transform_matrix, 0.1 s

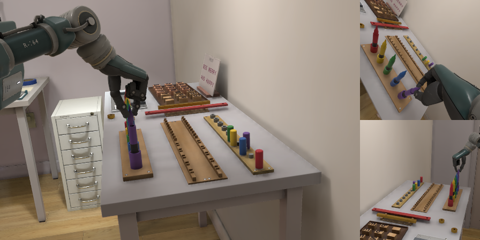R 437 -169 953, 0 0 -100, 84 55 0, 1, tips 15 35 124, 16 56 126, 7 45 63, -10 42 56, -22 41 51. Base. Camera 526 -985 1177, 3 95 -30, 100 -5 -7
matrix: -0.546 0.838 0.002 0.437 0.838 0.546 0.004 -0.169 0.003 0.004 -1.000 0.953; gripper: 0.001; thumb: 0.015 0.035 0.124; index: 0.016 0.056 0.126; middle: 0.007 0.045 0.063; ring: -0.010 0.042 0.056; little: -0.022 0.041 0.051
base: 0.000 0.000 0.000

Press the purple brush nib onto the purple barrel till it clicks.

matrix: -0.546 0.838 0.003 0.438 0.838 0.546 0.005 -0.169 0.002 0.005 -1.000 0.948; thumb: 0.017 0.045 0.121; index: 0.018 0.047 0.122; little: -0.021 0.041 0.051
